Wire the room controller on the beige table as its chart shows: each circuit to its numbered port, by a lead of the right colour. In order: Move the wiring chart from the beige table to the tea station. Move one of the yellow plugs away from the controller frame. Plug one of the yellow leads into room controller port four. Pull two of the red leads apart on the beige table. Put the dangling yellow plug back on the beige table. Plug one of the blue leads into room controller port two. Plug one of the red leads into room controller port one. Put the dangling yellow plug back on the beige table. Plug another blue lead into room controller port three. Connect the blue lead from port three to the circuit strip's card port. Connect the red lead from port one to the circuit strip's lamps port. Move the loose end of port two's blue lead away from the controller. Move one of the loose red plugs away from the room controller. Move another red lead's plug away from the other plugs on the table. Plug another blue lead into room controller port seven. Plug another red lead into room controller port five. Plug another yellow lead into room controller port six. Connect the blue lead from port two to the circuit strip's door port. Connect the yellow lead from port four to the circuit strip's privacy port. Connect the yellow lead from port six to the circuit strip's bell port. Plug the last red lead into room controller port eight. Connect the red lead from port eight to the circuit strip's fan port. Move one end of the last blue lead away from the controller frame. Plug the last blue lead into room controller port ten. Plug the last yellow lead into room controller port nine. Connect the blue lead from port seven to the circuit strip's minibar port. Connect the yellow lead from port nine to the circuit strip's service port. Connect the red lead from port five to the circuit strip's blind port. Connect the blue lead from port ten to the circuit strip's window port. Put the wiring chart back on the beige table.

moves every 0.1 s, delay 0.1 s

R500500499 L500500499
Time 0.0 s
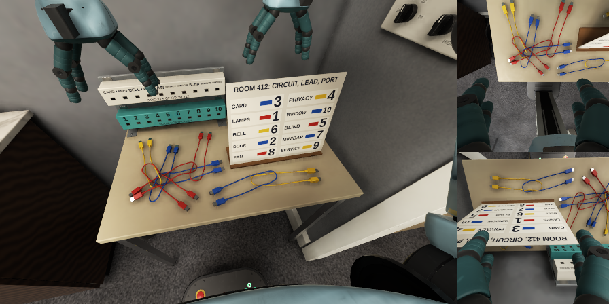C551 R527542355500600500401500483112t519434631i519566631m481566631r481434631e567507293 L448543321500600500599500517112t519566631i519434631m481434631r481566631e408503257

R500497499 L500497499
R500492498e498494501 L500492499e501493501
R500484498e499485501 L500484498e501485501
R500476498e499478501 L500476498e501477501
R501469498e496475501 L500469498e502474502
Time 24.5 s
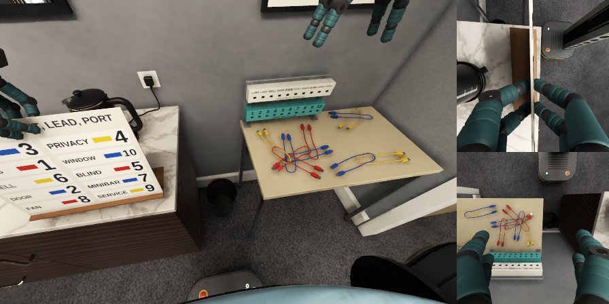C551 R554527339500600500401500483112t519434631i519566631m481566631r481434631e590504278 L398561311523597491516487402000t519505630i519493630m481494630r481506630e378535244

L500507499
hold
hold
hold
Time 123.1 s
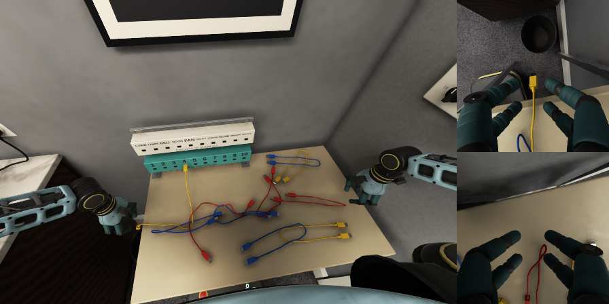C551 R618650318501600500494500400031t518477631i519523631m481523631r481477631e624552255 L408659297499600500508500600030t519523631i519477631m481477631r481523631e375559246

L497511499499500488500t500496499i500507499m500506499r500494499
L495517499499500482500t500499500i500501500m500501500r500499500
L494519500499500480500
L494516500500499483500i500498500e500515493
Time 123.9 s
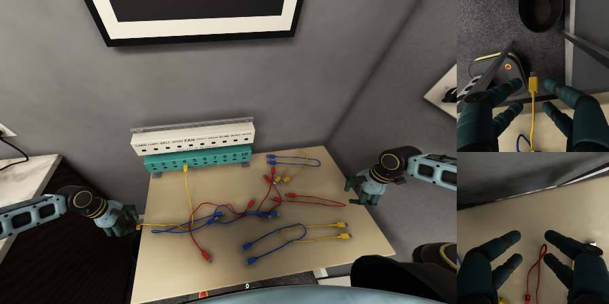C551 R618650318501600500494500400031t518477631i519523631m481523631r481477631e624552255 L407667297525597498507500600027t519522631i519478631m481478631r481521631e375564243

hold
hold
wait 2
L501499499
hold
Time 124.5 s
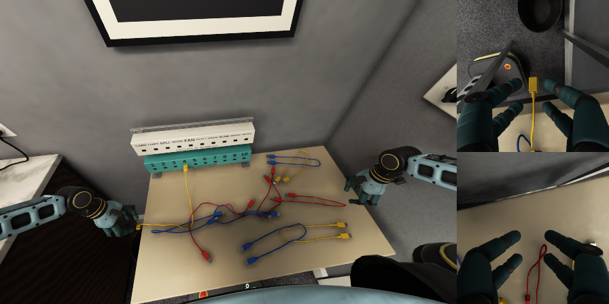C551 R618650318501600500494500400031t518477631i519523631m481523631r481477631e624552255 L407667298525597499508499600027t519522631i519478631m481478631r481521631e375564242

hold
L500499499
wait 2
L500504499500500502500
L501508499500500504500
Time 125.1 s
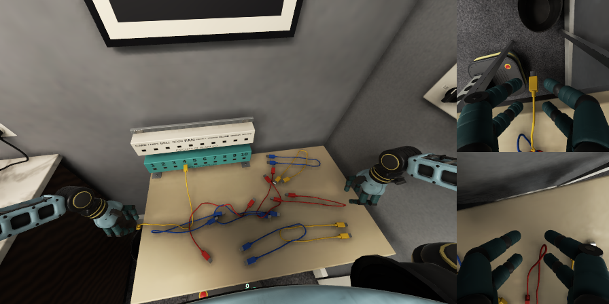C551 R618650318501600500494500400031t518477631i519523631m481523631r481477631e624552255 L407667297525597499508499600027t519522631i519478631m481478631r481521631e375564243

L502513499500500507500
L502516499500500508500
L502516499500500508500
L502513499501500507500
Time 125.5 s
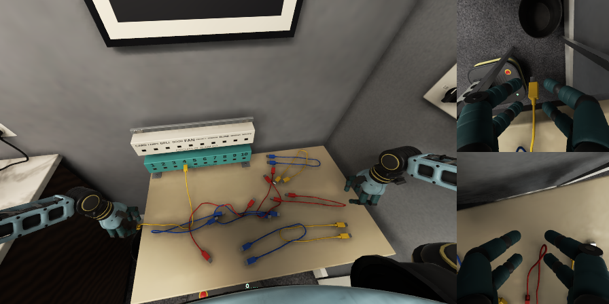C551 R618650318501600500494500400031t518477631i519523631m481523631r481477631e624552255 L407672297517599498508501600027t519522631i519478631m481478631r481521631e377566246

L501508500
hold
hold
hold
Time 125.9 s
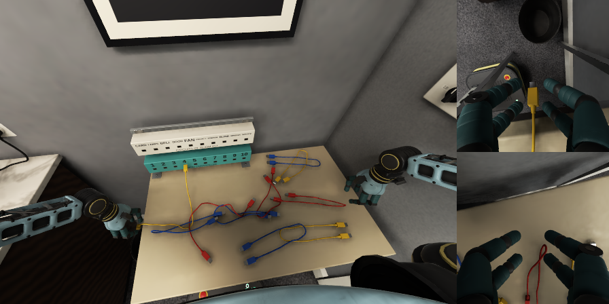C551 R618650318501600500494500400031t518477631i519523631m481523631r481477631e624552255 L408674298513599499508500600027t519522631i519478631m481478631r481521631e377567248

L498502499500499500500
L496505499
L495508499500499501500
L495508500500499501500
L496505500
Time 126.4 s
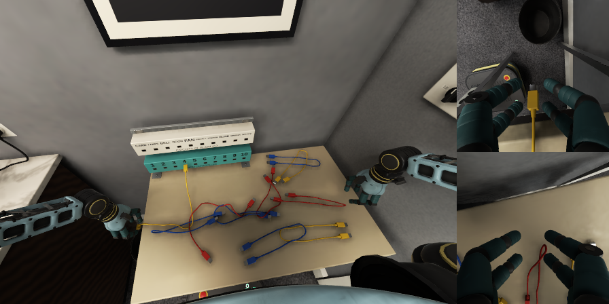C551 R618650318501600500494500400031t518477631i519523631m481523631r481477631e624552255 L406676298512599499507500600027t519522631i519478631m481478631r481521631e378568248

L498502500500499500500
hold
hold
Lt500495500i500505500m500504500r500495500
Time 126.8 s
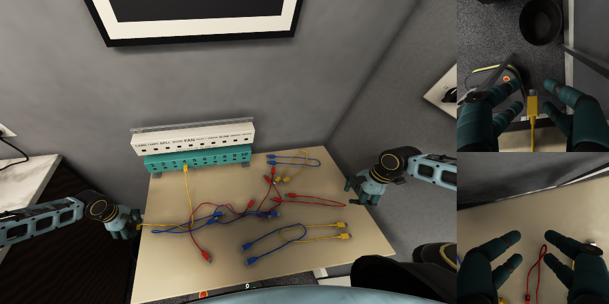C551 R618650318501600500494500400031t518477631i519523631m481523631r481477631e624552255 L406677298512599499506500600027t519522631i519478631m481478631r481521631e378568248

hold
Lt500495500m500505500r500495500
Lt500495500i500505500m500504500r500495500
Lt500495500i500505500m500504500r500495500
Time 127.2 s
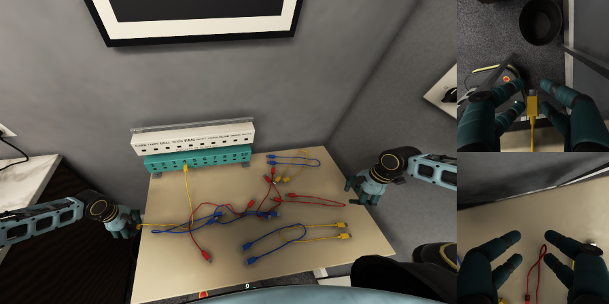C551 R618650318501600500494500400031t518477631i519523631m481523631r481477631e624552255 L406677298512599499506500600016t519516631i519483631m481483631r481516631e378568248

Lt500495500i500505500m500504500r500495500
Lt500495500i500505500m500499500r500499500
Lt500495500i500505500m500499500r500500499
Lt500495500i500505500r500500499
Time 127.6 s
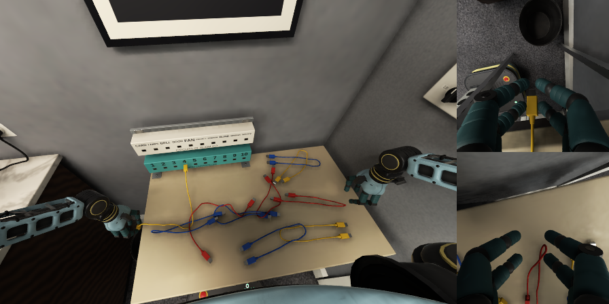C551 R618650318501600500494500400031t518477631i519523631m481523631r481477631e624552255 L406677298512599499506500600004t519509631i519489631m481483631r481515632e378568248

Lt500495500i500505500
Li500505500
Lt500497498i500504498m500506498r500495498
Lt500495497i500507496m500509497r500491497
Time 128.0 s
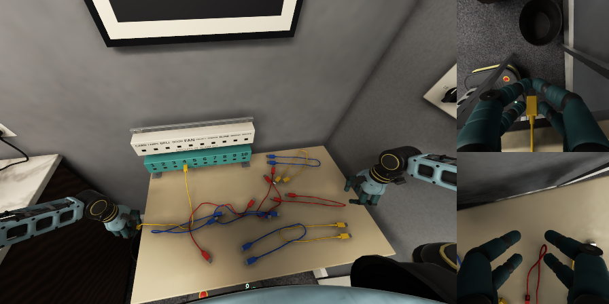C551 R618650318501600500494500400031t518477631i519523631m481523631r481477631e624552255 L406677298512599499506500600000t519506631i519493632m481484631r481514631e378568248

L500499499t500497498i500504497m500505498r500495498
L501493499500500501500t500498499i500503498r500496499
L501486498500499502500
L503477497500498503500
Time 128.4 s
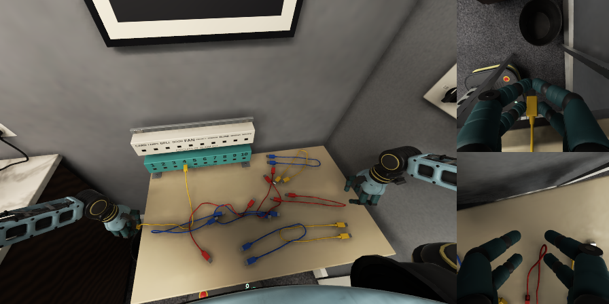C551 R618650318501600500494500400031t518477631i519523631m481523631r481477631e624552255 L406675298511599499505500600000t519505631i519492630m481485631r481514631e378567248

L504470495500497505500
L508466491500494506500
L512465485500490507500m500504499
L518466477499484509500
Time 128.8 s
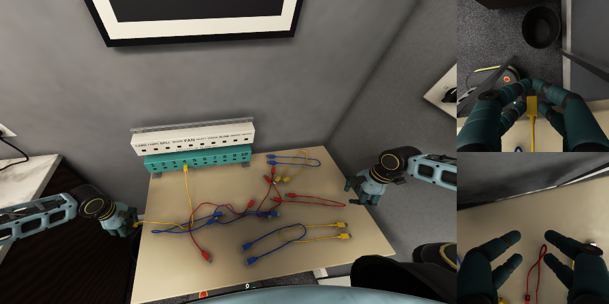C551 R618650318501600500494500400031t518477631i519523631m481523631r481477631e624552255 L408664295504600500499500600000t519505631i519492630m481485630r481514631e375563243

L522468470498479510500
L525474465497475510500
L526481462496471509500e500498500
L526490460495468508500e501501505
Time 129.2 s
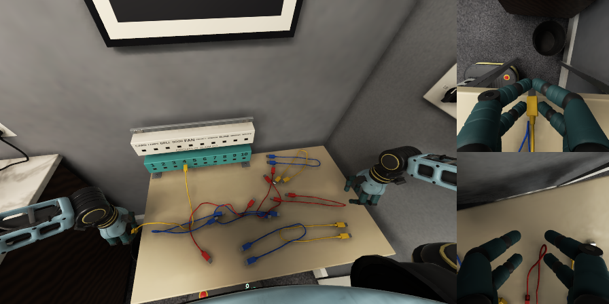C551 R618650318501600500494500400031t518477631i519523631m481523631r481477631e624552255 L416655284493600498472500596000t519505631i519492630m481485631r481514631e374561239

L525495459494466507500e503504509
L525499458493465507500e504508511
L525499458493464506500e505509511
L525500458494464506500e505509511
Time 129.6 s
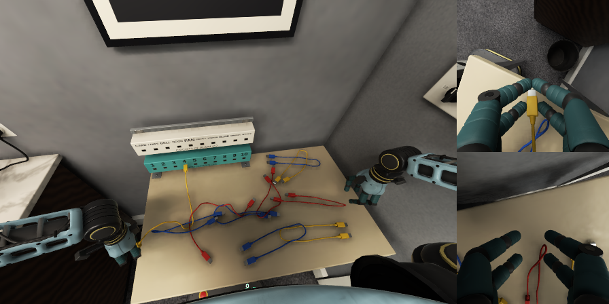C551 R617650318501600500494500400031t518477631i519523631m481523631r481477631e624552255 L424653270487598487435502576000t519505631i519492630m481485631r481514631e375563242

L525500458494465506500
L523503462494468506500
L520507467493472505500
L517512474494476503500
